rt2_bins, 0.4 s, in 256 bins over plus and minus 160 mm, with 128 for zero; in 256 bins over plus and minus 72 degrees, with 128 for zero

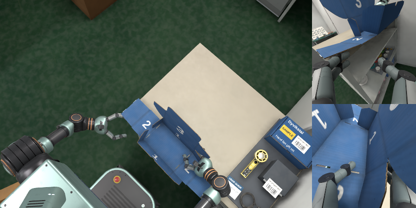R 502 -107 846, 16 81 -56, 93 7 36, 40, tips 0 -29 145, 12 28 147, -12 28 147. L 382 205 805, 64 -74 -21, -76 -55 -36, 67, tips 0 42 145, 12 -41 147, -12 -41 147. Base. Camera 267 -115 2234, 21 19 -96, 69 -73 0

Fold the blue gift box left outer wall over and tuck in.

0 128 128 128 128 128 128 167 128 128 128 128 128 128 128 128 128 128 119 162 132 123 121 119 128 128 128 128 128 128 128 128 128 128 128 128
